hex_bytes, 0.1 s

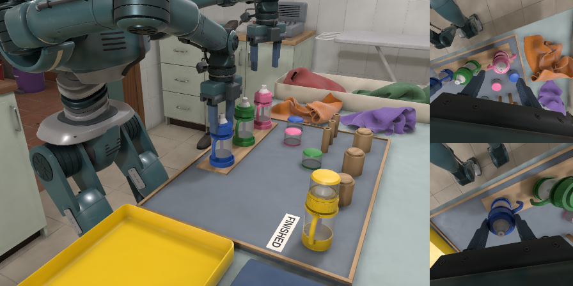R 16 367 871, 0 100 0, 64 0 77, 54. L 151 274 1117, 1 100 0, 87 -1 50, 68. Base. Camera 1291, 0 43 90, 100 0 0

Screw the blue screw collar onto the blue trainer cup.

800800800802801AB5991800800800800800800619800800800
